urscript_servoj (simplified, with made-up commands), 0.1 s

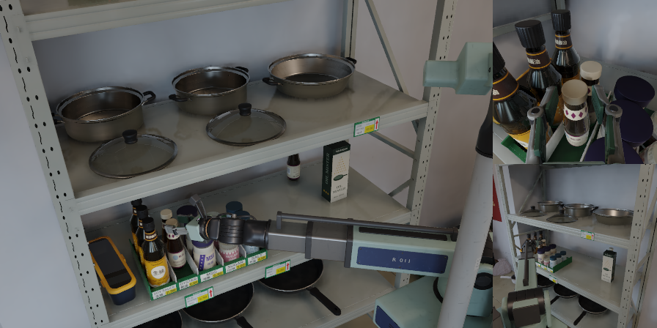R joints -52 91 83 83 -52 -29 55, 623 603 185, 84 47 -28, 49 -87 0, 46. Torso joints 628. Base. Camera -533 889 1075, 78 -36 -51, -44 -89 -5
servoj([-0.9145, 1.5884, 0.083, 0.083, -0.9128, -0.4985, 0.9638])
rq_move(134)
set_torso([0.628])
set_base([0.000, 0.000, 0.0000])

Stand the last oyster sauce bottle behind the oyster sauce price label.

servoj([-0.9085, 1.6161, 0.065, 0.065, -0.8924, -0.5424, 0.9467])
